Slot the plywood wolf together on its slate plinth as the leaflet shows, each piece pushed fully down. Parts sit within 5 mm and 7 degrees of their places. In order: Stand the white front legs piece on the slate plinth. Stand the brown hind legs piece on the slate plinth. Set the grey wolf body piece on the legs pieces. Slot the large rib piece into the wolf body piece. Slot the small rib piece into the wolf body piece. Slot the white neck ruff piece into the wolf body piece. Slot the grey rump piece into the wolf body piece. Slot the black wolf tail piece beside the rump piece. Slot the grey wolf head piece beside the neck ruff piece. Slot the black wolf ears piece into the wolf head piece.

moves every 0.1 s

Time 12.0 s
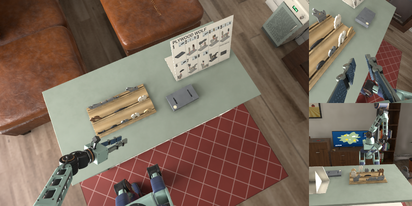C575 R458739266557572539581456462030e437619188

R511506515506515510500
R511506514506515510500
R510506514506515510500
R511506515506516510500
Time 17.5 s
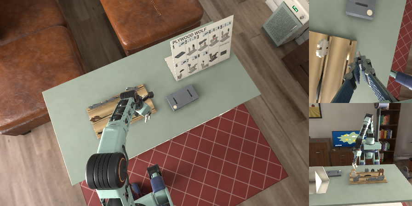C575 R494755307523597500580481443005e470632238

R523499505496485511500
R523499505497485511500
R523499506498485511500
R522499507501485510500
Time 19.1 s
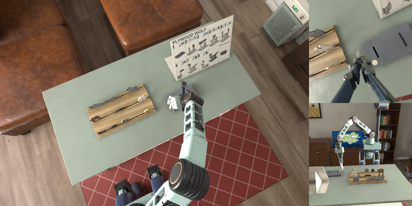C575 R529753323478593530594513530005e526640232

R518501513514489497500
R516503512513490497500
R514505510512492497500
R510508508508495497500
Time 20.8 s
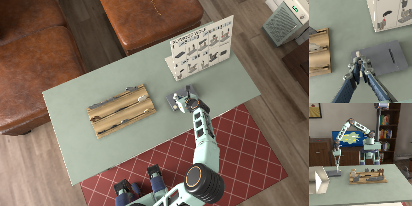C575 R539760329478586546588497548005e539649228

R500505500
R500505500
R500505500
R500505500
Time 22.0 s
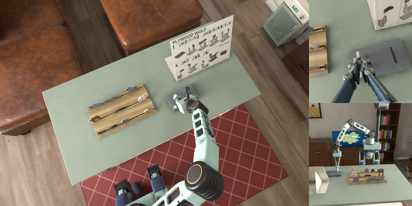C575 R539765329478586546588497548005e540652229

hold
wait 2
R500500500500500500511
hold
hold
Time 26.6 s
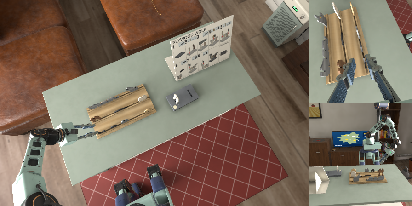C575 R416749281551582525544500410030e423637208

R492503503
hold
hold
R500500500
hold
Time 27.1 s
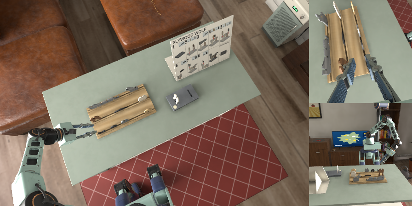C575 R414750281551582526544501410030e421639208

R497501504
R495501509
R492502516
R489503521
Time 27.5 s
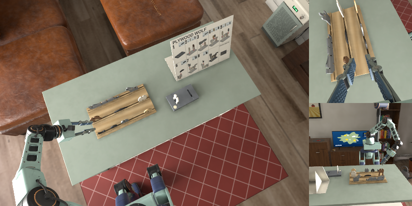C575 R412750285551582526544501410030e420642211

R487505525501500501500
R487506527
R492513523
R498521517500499500500
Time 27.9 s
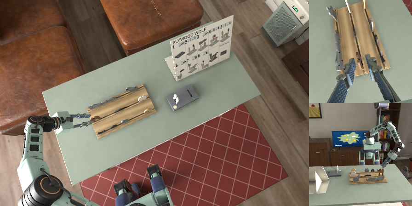C575 R407755297551582526544501410030e418651218

R502525510
R504523505501499501486
R505519502
R504513502500500500500
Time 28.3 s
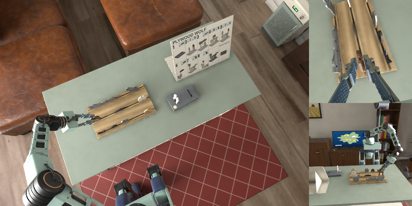C575 R409764299550582527545502411016e416657221

R502507501
hold
hold
R500499500500500500484
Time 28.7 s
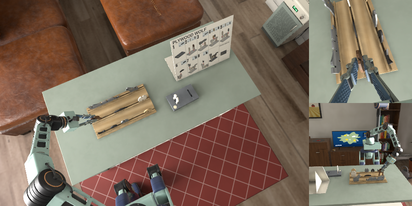C575 R409765299550582526545501411016e416658221

hold
hold
hold
hold
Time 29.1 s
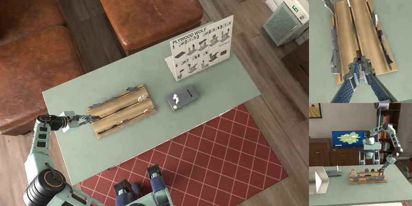C575 R409765299550582526545501411005e416658221

hold
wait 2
R500492500
R502484501500499501500
R513478504500496501500e515475499
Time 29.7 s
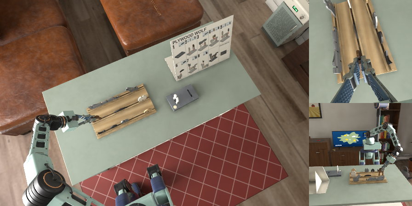C575 R409763299550582526545501411005e417655221

R527477508499493502500e522467499
R540478512498489503500e529461497
R546480513498487503500
R549481514498486503500
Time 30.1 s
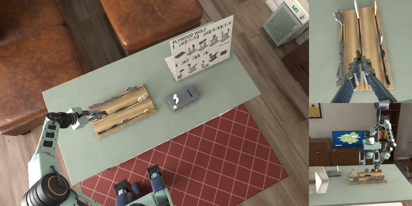C575 R425752304542585532558502419005e429640220

R549483514497485502500
R549484514497485502500
R551485515498486502500
R550486514498486502500
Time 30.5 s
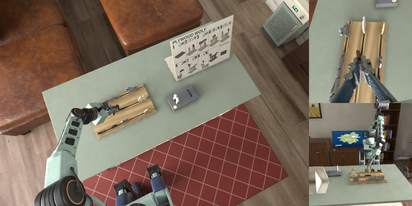C575 R447745310531587537575501434005e445627220

R551486514498485501500
R551487514498485501500
R551488515498486501500
R551489515499486501500
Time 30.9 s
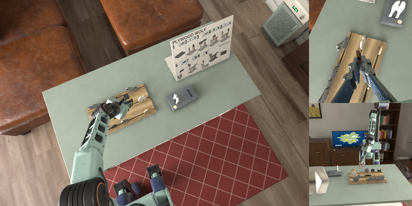C575 R466740316523589540586501450005e463621222

R552490515499485500500
R552491515500484500500
R552492515500485500500
R553492515500485500500
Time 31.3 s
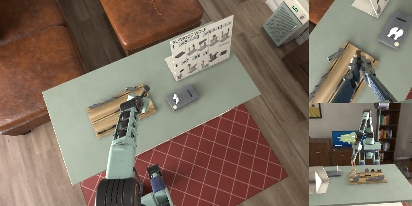C575 R489736322514589543595500470005e483619223

R553493515501485500500
R554495515502485500500e559510499
R553496514502485500500
R554497514502485500500
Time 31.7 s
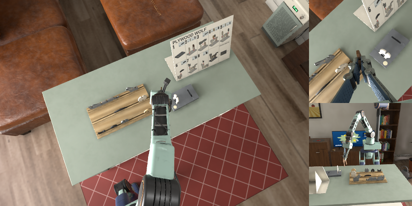C575 R515733329504589546600499494005e508623224

R553499515503485500500
R553501515503485500500
R554504514503485500500
R552509514504485501500
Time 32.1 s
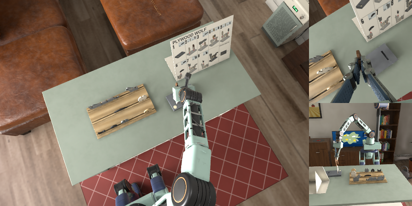C575 R538734335493587548599499517005e530636223

R549515514505485501500
R545524513505486501500
R539532511504486501500
R528536508504488500500
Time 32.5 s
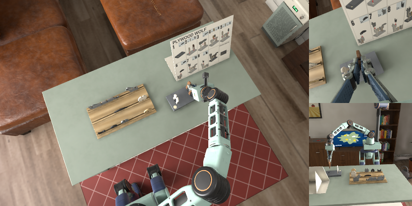C575 R556742340482585550594499535005e548658226

R517537505504490500500
R508529503503493500500
R503520501
R501509500
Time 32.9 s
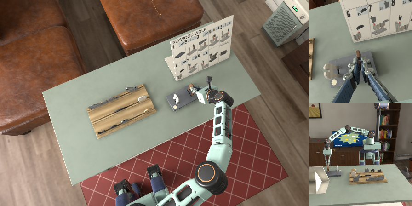C575 R563757342474583550588498548005e552673229

R499503500
hold
hold
R500501500
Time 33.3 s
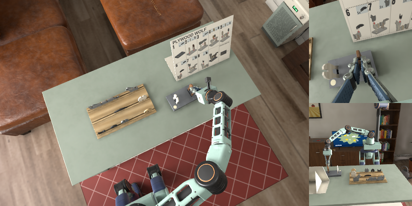C575 R563757342475583550588498548005e552673229

R500502500
R500503500
R500504500
R500505500
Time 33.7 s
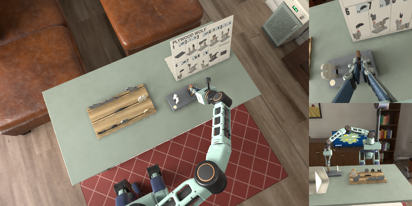C575 R563759342475583550588498548005e552674229

R500506500
R500506500
R500506500
R500505500
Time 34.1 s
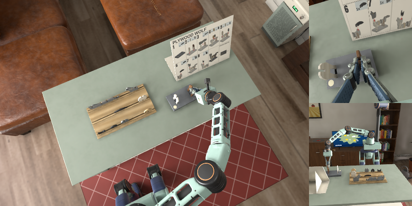C575 R563762342475583550588498548005e552675229

R500505500
R500505500
R500505500
R499505500
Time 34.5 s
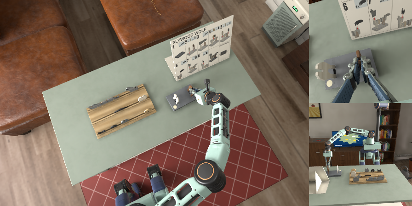C575 R563764342475583550588498548005e552676229

R500505500
R500505499
R500506500
hold
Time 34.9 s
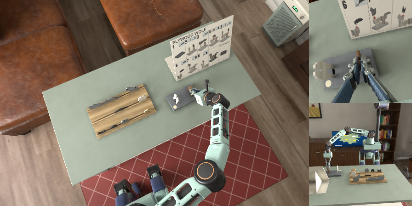C575 R563765342475583550588498548005e553677230

R500500500
hold
hold
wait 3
R499500500500500500511
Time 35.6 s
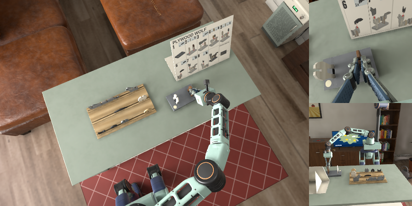C575 R563765342475583550588498548005e552677230

hold
hold
hold
hold
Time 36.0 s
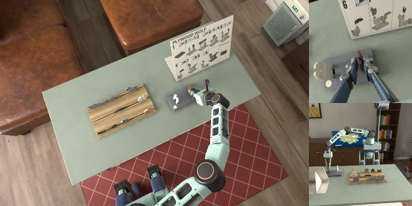C575 R563765342475583550588498548017e552677230

R501495499
R502487497
R502476494
R500468492499500500513
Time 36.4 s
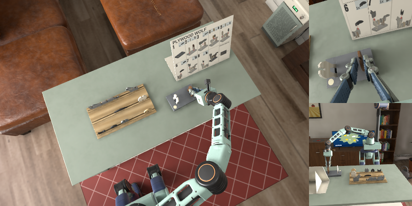C575 R563760341475583550588498547017e553673228

R485470491497505499500
R467477490494511497500
R455486489493514497500
R453491488492516497500
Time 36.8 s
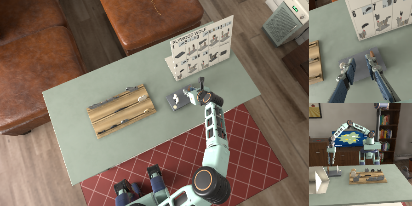C575 R551749337484586548594498535030e544653225

R453495488492516498500
R451496488492516499500
R450497487492517499500
R450497488493518500500
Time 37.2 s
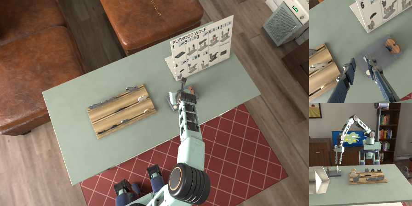C575 R533747332495591542599498514030e523636230

R448498488494518500500
R449499487494517500500
R448500487495517500500
R448502487497518500500
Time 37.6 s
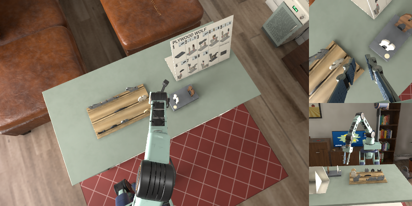C575 R508746326506594534599499485030e499628232

R449504487499518500500e454493501
R450504488500517500500e456496499
R449505488501517500500
R449506488502517499500
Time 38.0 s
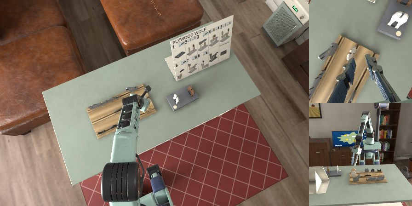C575 R488748321513594532593500463030e479626232

R449508487503518498500
R449509487503518497500
R450509488504517497500
R451510489505517496500
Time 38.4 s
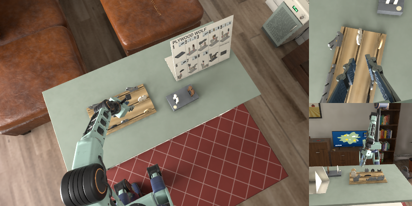C575 R463752315525591532578501438030e455629229

R452511489506517494500
R452511490506516494500
R453512490505516493500
R455512491505516493500
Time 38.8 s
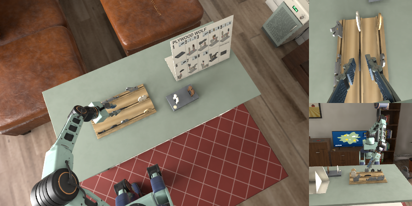C575 R442756311540586531560501420030e432640224

R458512494505514493500e464536498
R465511497504512494500
R474510500502508496500
R482509503501503498500
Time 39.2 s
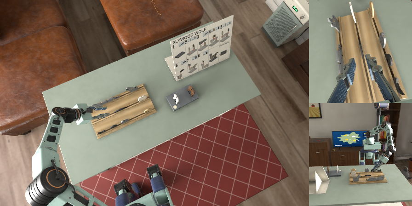C575 R426761309553580527545501411030e419655224

R492505504
hold
R500500500
hold
